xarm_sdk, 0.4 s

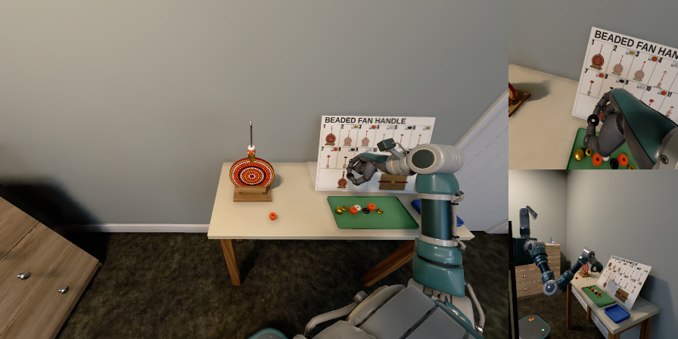R 369 -507 141, 22 36 -91, 85 -53 0, 9, tips 18 29 107, 18 63 108, 7 45 63, -10 43 56, -22 42 51. Base. Head -25 42. Camera 127 -40 556, 67 -31 -67, -42 -91 0
arm.set_servo_cartesian([369.3, -506.8, 141.2, -179.9, -25.0, 57.7])
arm.set_gripper_position(82)
arm.move_thumb(17.7, 29.5, 106.9)
arm.move_index(17.8, 62.8, 107.6)
arm.move_middle(6.6, 44.8, 63.0)
arm.move_ring(-10.0, 42.6, 55.9)
arm.move_little(-21.9, 41.6, 50.6)
base.move(0.0, 0.0, 0.0)
head.move(-25.0, 42.0)

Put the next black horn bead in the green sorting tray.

arm.set_servo_cartesian([318.7, -577.7, 80.2, -180.0, -24.5, 56.3])
arm.set_gripper_position(0)
arm.move_thumb(17.8, 33.7, 104.2)
arm.move_index(18.7, 57.4, 105.4)
arm.move_middle(6.6, 44.3, 63.7)
arm.move_ring(-10.5, 42.1, 56.5)
arm.move_little(-21.5, 41.7, 50.9)
base.move(0.1, 0.0, 0.0)
head.move(-24.9, 42.0)
